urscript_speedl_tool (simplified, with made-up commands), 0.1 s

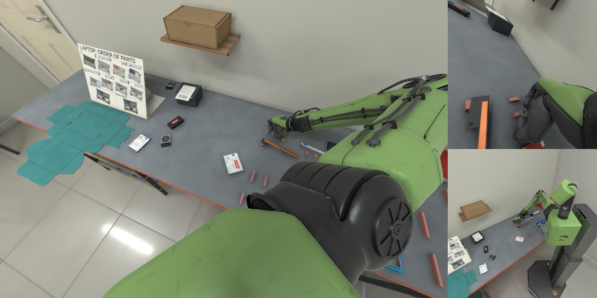R 253 633 478, -1 100 2, -39 -3 92, 15, tips 17 26 106, 17 68 107, 6 43 75, -10 40 66. Base. Camera 638, 0 86 52, 100 0 0

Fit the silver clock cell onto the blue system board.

speedl(in_tool([0.000, 0.000, 0.000, 0.00, 0.00, 0.00]), a=5)
rq_move(222)
set_thumb([0.000, 0.031, 0.000])
set_index([0.001, -0.026, -0.001])
set_middle([0.000, 0.000, 0.000])
set_ring([0.000, 0.000, 0.000])
set_base([0.000, 0.000, 0.00])
